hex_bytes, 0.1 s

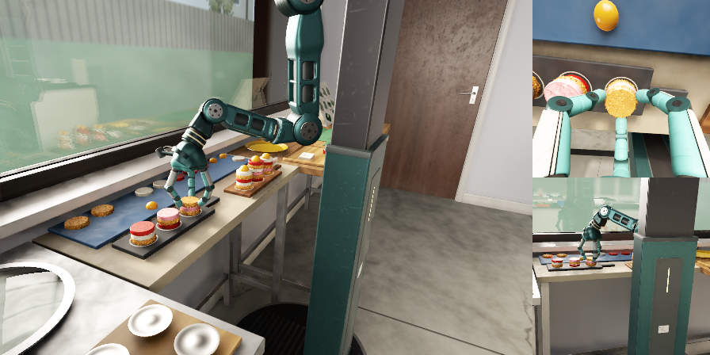R -189 374 818, 0 100 0, 77 0 64, 48, tips 0 -34 152, 28 16 152, -26 15 151. Base. Camera 426, 2 35 94, 100 -4 0

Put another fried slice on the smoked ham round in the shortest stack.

7FF7FB80080080080EB128007E080681A80D8067ED813806800800800
